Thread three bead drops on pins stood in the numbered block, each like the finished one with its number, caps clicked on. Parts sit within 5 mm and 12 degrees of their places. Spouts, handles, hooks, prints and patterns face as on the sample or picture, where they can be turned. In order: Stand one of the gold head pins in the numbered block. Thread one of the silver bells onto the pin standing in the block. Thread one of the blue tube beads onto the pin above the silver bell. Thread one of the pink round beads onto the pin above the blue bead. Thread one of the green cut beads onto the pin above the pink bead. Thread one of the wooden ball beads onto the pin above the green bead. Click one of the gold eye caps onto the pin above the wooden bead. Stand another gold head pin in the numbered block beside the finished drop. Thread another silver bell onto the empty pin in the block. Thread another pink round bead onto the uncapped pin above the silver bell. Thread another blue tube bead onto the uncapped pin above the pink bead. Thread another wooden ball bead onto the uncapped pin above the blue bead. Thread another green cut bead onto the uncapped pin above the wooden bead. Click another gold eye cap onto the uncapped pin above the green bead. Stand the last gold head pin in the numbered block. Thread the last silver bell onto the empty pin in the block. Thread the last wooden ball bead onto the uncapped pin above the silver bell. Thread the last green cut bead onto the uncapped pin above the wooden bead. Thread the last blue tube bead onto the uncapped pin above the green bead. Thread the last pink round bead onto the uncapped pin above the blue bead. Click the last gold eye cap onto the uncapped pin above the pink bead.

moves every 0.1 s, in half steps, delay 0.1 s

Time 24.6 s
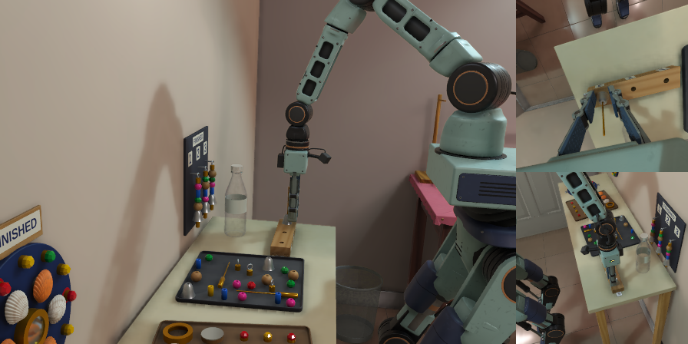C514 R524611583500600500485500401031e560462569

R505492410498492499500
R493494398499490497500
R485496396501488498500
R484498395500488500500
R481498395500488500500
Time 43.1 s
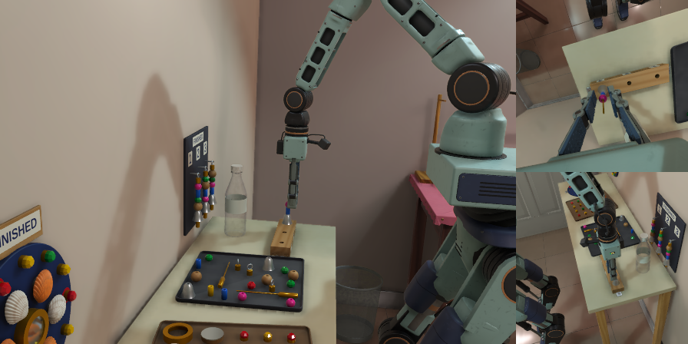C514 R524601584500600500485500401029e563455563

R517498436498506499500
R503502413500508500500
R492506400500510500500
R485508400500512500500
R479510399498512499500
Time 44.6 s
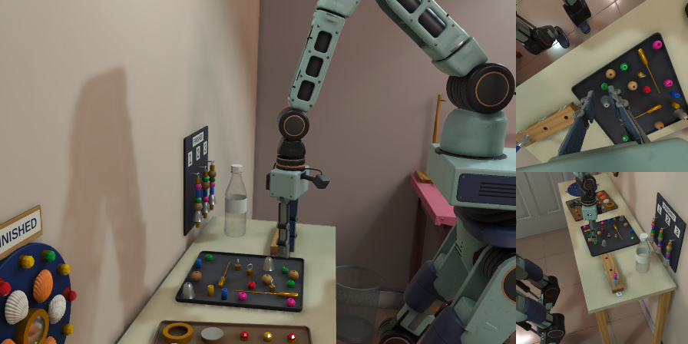C514 R513609515500600500460500408029e546457516

hold
R500500500
hold
hold
hold
R500510500
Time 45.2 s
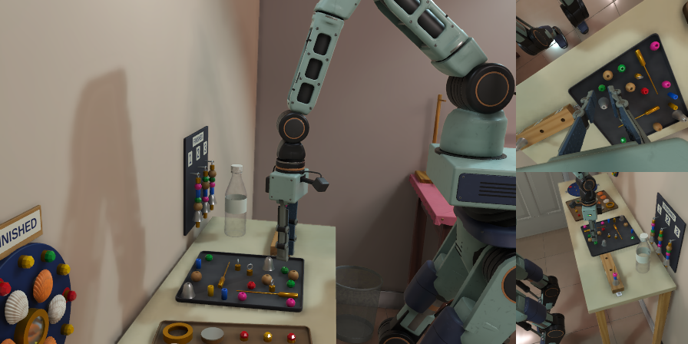C514 R513610514500600500460500408029e546458516

R500522500
R500534500
R500540500
R500534500
R500524500
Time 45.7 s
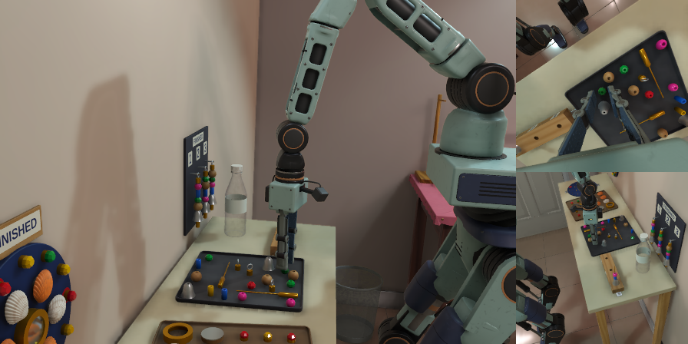C514 R513618514500600500460500408029e541465515

hold
R500502500
hold
R500500500500500500471
hold
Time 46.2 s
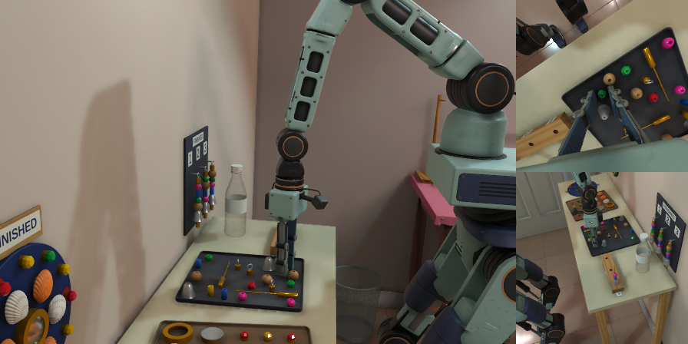C514 R513620514500600500460500408029e540466515

hold
hold
hold
hold
hold
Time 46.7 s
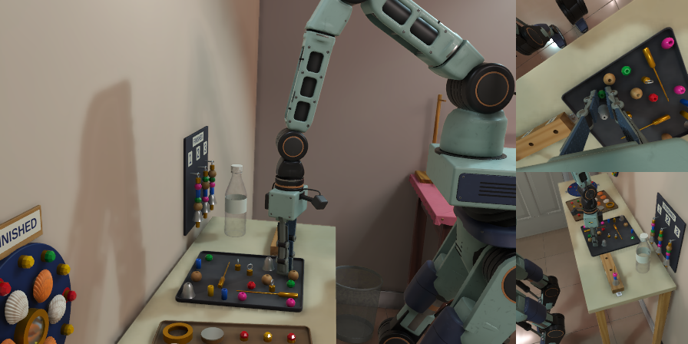C514 R513620514500600500460500408017e540466515

hold
R500486500
R500472504
R501456526
R504448551
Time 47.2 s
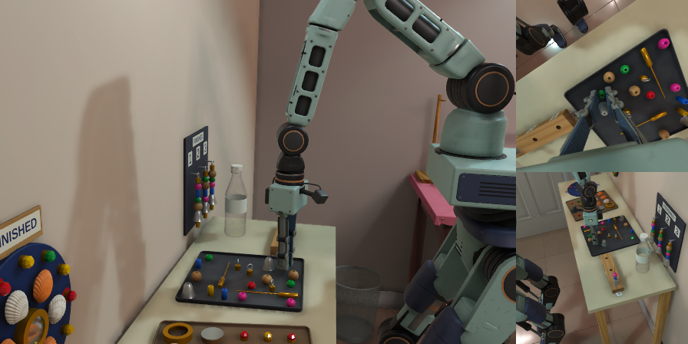C514 R513614516500600500460500408017e543461517

R505446573500502500500
R506452587501504498500
R505456594501506498500e533470569
R505460596e535474567
R506462599500504500500
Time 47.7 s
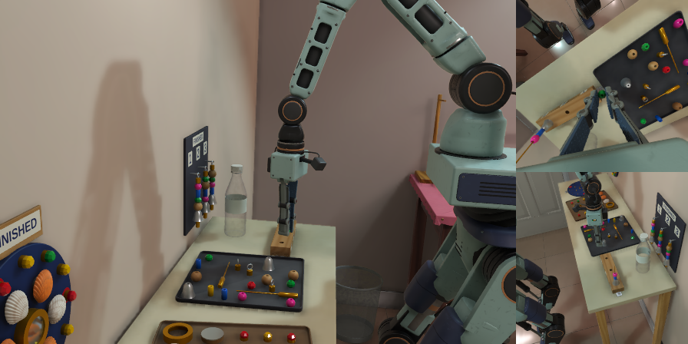C514 R515602537500600500457500410017e551453530

R505462596500506500500
R505462596
R505462596501504498500
R504462598500504500500
R504464598502504501500
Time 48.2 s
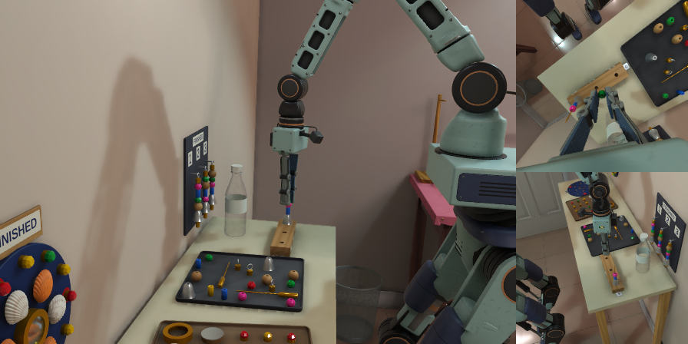C514 R517591564500600499453499412017e560448545

R506466592502504501500
R504468584501504498500
R504476563
R503486539
R500494519502500501500
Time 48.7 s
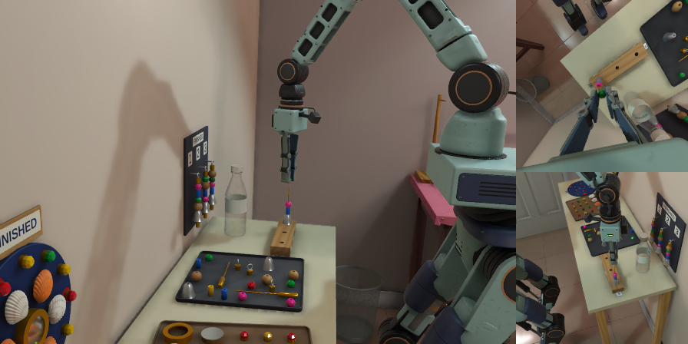C514 R518583585500600499451500413017e567447555

hold
hold
hold
hold
R504504498
R506508494
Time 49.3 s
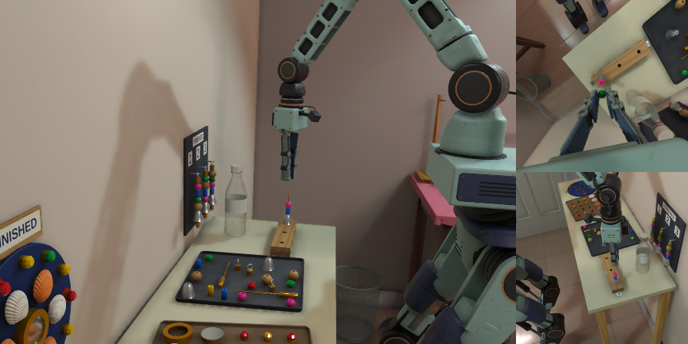C514 R518583586500600500451500413017e568447555

R506512494
R504514498
R501518498
R500520500
R500514500
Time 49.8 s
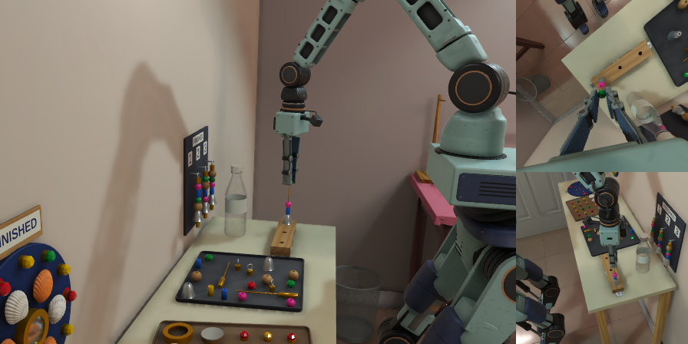C514 R520586585500600500451500413017e566448556

hold
hold
hold
R500510500
R500522500
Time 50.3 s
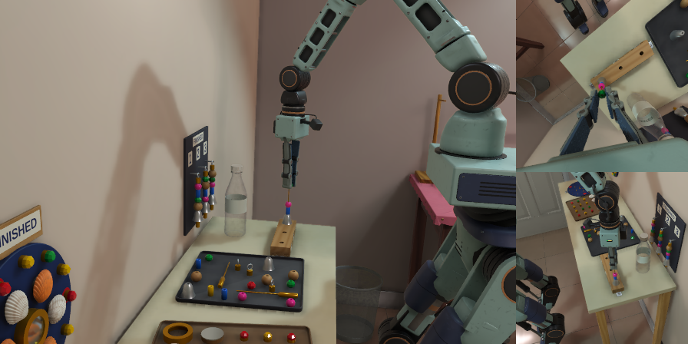C514 R520588585500600500451500413017e566449556

R500538500
R502546501
R503538499
R500524500502500501512
hold
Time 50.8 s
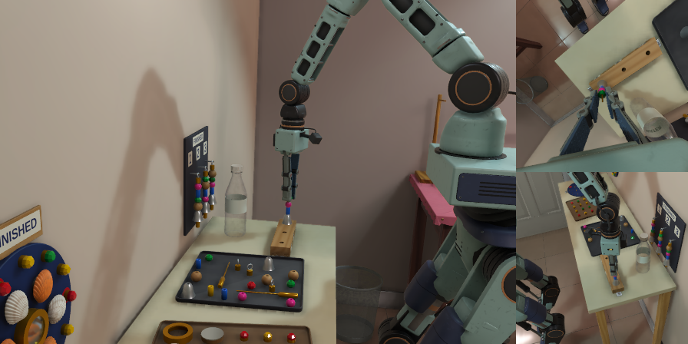C514 R520598585500600500451500413017e561454559

R500502500
hold
hold
hold
R490490506
R475480511
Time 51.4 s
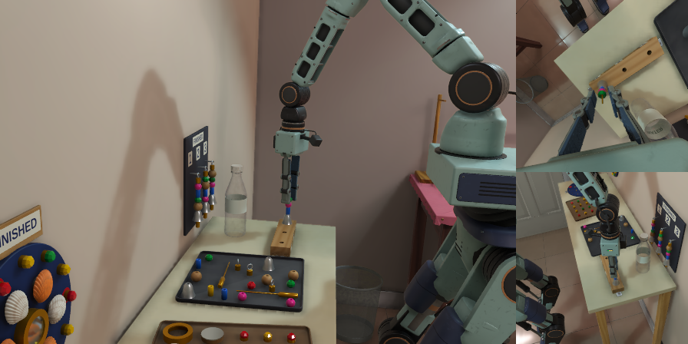C514 R520598585500600500451500413029e560455559

R461474507
R450474494498500499504
R441482462500496500500
R436494432500492500500
R441506411500488500500
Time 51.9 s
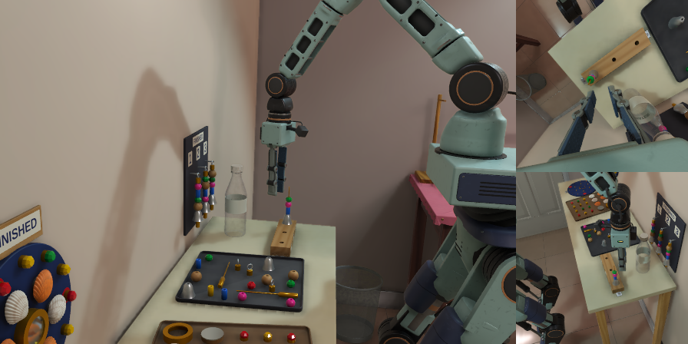C514 R509593584500600500452500412033e558455556

R442514405500488500500
R447516401500488500500
R450518400499486502500
R452518401499486502500
R449518402499488502500
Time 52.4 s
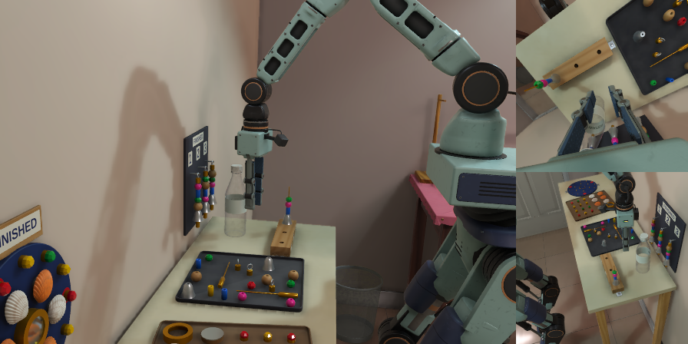C514 R492596556500600500464500407033e546460541

R450518400500488500500
R451518403500488500500
R452518401499486502500
R451518403499486502500
R450520400500488500500
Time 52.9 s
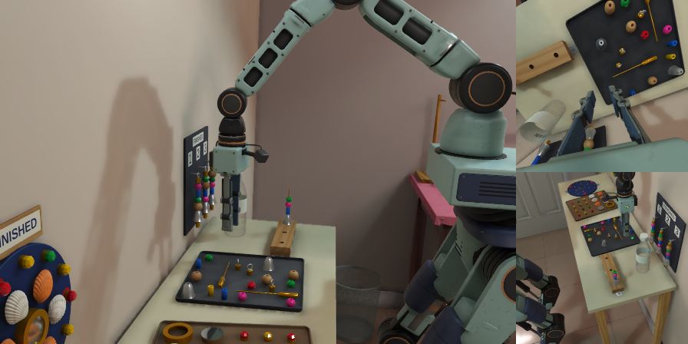C514 R478601529500600500475500403033e538469527

R451522403500488500500
R453524407499488502500
R456524413499492502500
R470524438499496502500
R481522465
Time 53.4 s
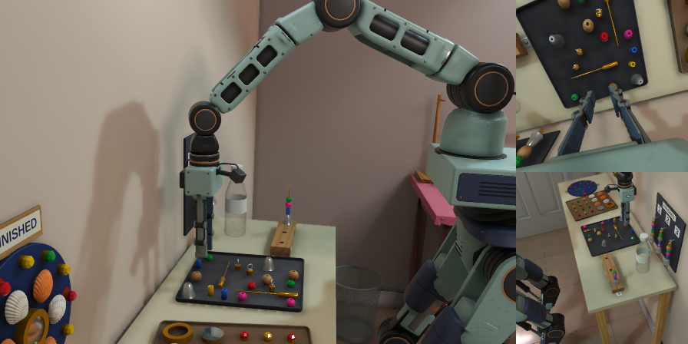C514 R466607506501600500484500401033e532480515

R493514489
hold
hold
hold
R500500500
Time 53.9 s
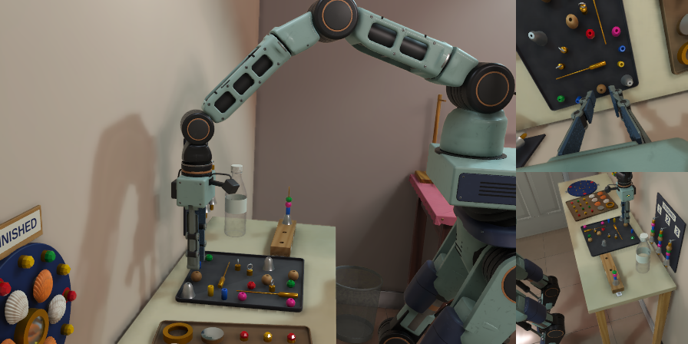C514 R464610501500600500485500401033e530484513

hold
R500504500
R499512502
R501524503
R501536503
R499536502
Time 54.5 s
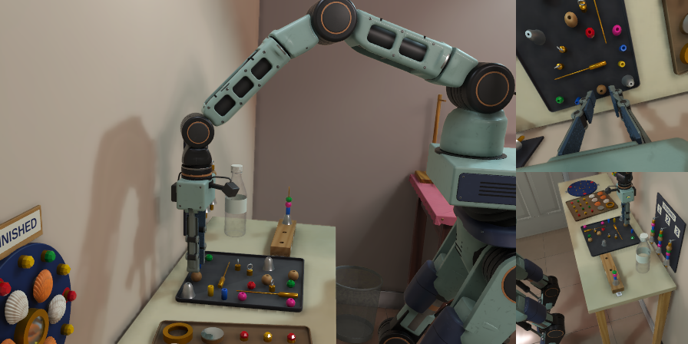C514 R464614501500600500485500401033e529487513

R500528500
R500516500
hold
hold
R500498500500500500467
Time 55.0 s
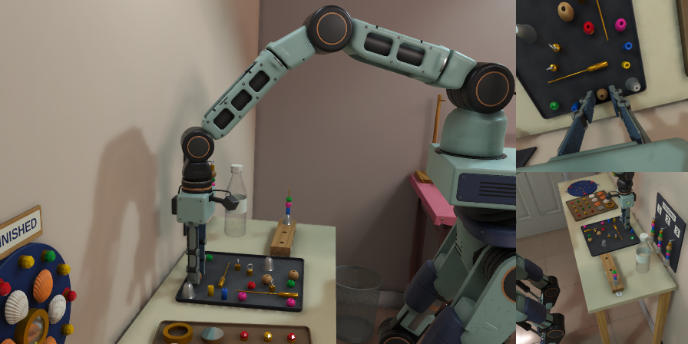C514 R464619502500600500485500401033e528490513

hold
hold
hold
hold
hold
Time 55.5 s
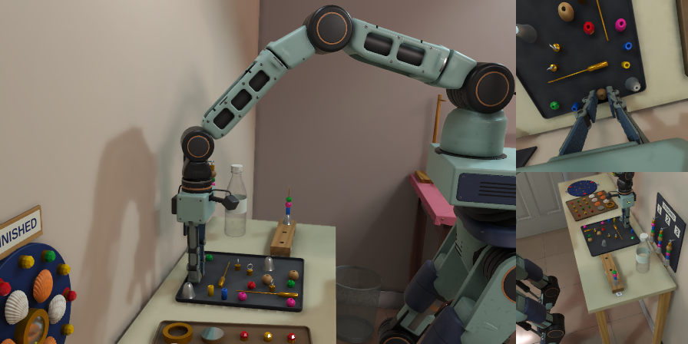C514 R464619502500600500485500401022e528490513

hold
hold
R500486500
R502472504
R516458524
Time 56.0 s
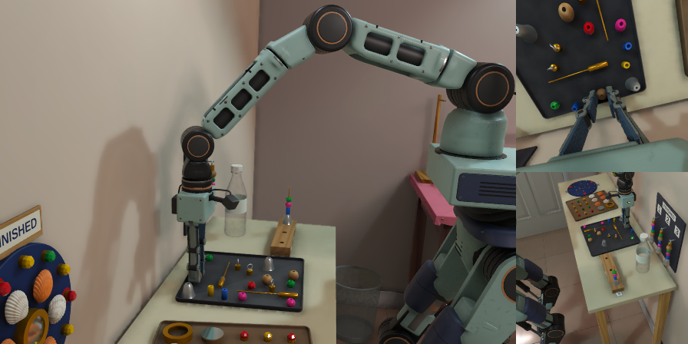C514 R464618502500600500485500401022e529489513

R531452546
R542452567
R550458581
R554464588e531442558
R556468589e533448557
